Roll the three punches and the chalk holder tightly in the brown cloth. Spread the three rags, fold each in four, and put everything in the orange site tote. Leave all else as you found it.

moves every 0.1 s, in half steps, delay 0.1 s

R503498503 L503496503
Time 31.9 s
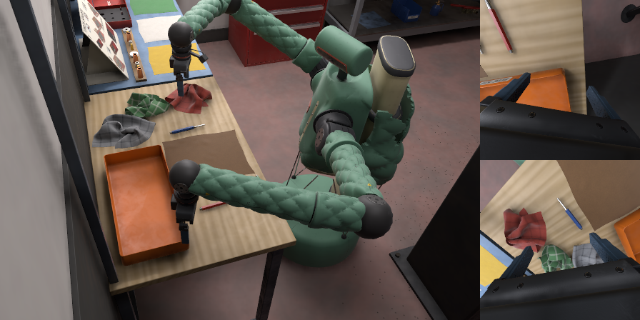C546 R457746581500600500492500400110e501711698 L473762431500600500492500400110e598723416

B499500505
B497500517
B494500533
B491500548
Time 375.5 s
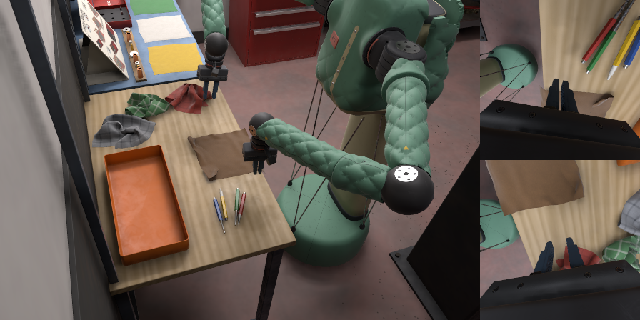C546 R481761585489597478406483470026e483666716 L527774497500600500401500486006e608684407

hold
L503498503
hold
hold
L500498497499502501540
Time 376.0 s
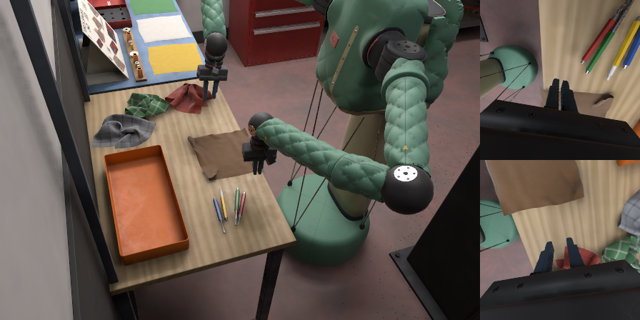C546 R481761585489597478406483470026e483666716 L527774497501600500401501486006e607684407

L495500493499504501540
L489502482500506500540
L482504473500510500540
L477506463500512500521
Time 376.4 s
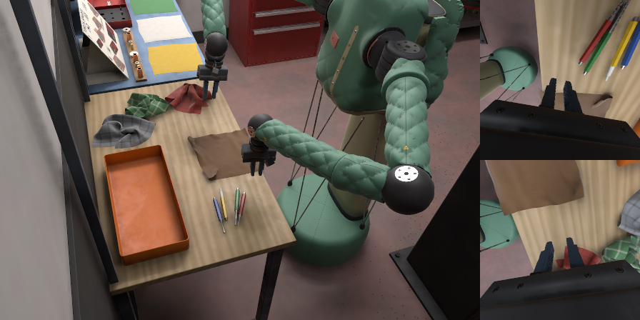C546 R481761585489597478406483470026e483666716 L526775495500600500401500489027e608684407

L475506462501512501500
L475506459501514501500
L474506460499514501500
L474508460499514501500
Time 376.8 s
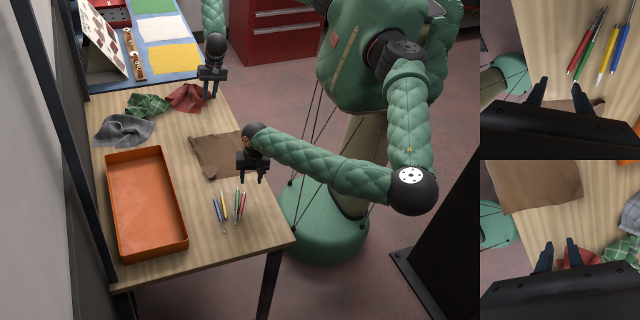C546 R481761585489597478406483470026e483666716 L521777487500600501400500498048e611684406

L477508463499514501500e487498502
L478512464500512500500
L480518469500508500500
L485528475499506501500
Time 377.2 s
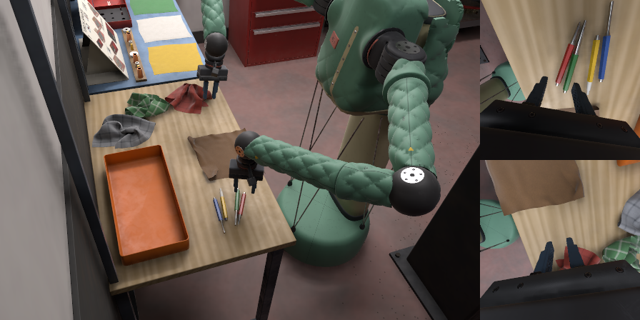C546 R481762585489597478406483470026e484666716 L516779479500600500400500508048e611684406

L489536482
L497538492
L498536496500500500500
L500526500
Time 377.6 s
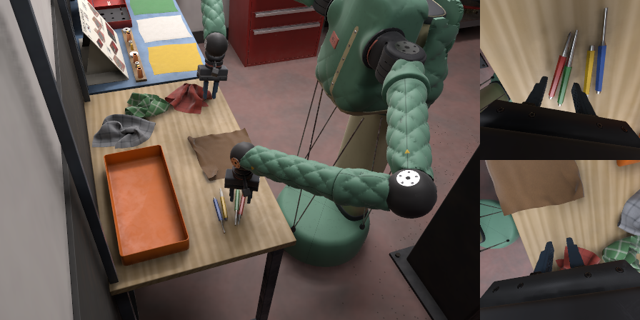C546 R481761585489597478406483470026e484666716 L513787474500600500401500510048e610687406

L501514501
hold
hold
hold
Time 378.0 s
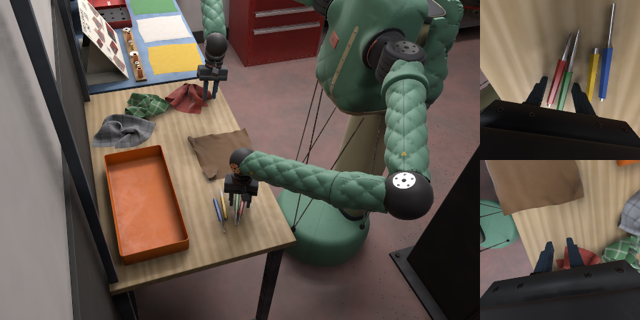C546 R481761585489597478406483470026e484666716 L513791474500600500401500510048e609688406

L500498503
hold
L499498504
hold
hold
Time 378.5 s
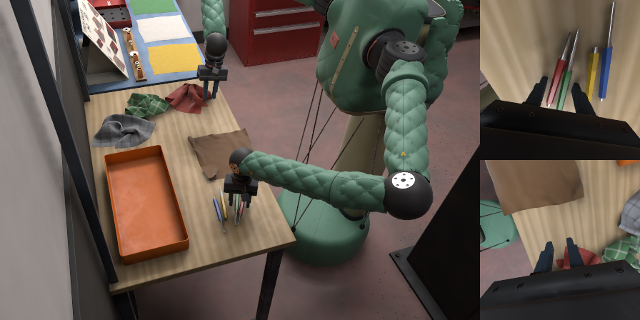C546 R481761585489597478406483470026e484666716 L512791474500600500401500510048e609688407

hold
L501496501500500500460
L501496501500500500460
L501496501500500500460
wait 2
L502498504500500500464
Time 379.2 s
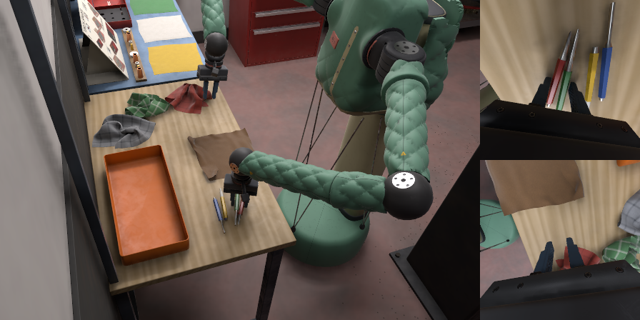C546 R481761585489597478406483470026e484666716 L512791474500600500401500510027e609688407

hold
hold
L501498501
hold
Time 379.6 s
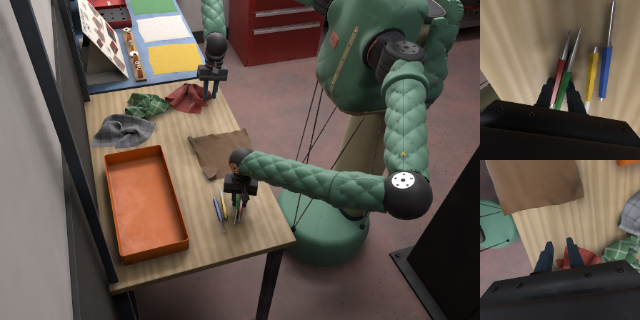C546 R481761585489597478406483470026e484666716 L512791474500600500401500510026e609688407

hold
hold
hold
hold
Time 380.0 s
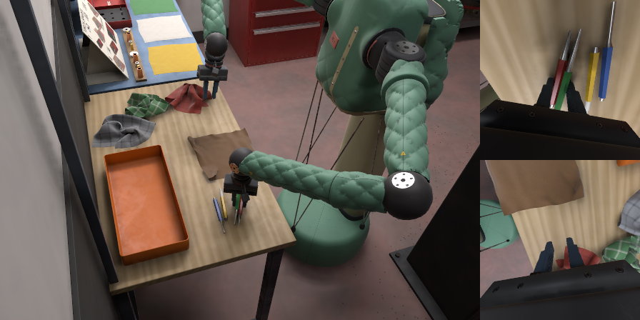C546 R481761585489597478406483470026e484666716 L512791474500600500401500510026e609689407

hold
hold
hold
hold
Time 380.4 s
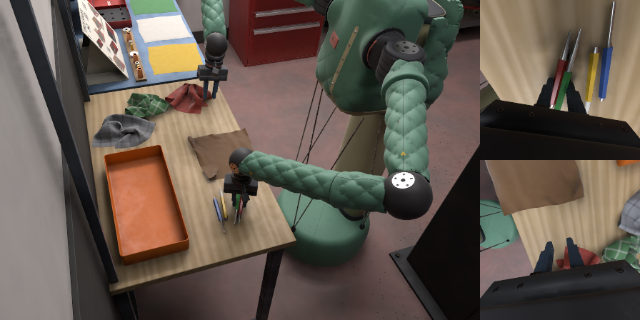C546 R481761585489597478406483470026e484666716 L512791474500600500401500510026e609689407

hold
hold
hold
hold
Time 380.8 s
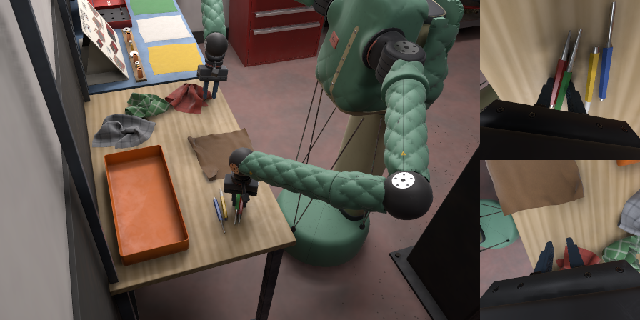C546 R481761585489597478406483470026e484666716 L512791474500600500401500510026e609689407

hold
hold
hold
hold
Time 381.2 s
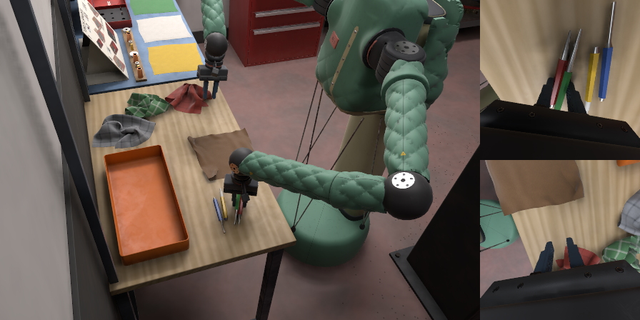C546 R481761585489597478406483470026e484666716 L512791474500600500401500510026e609689407

hold
hold
hold
hold
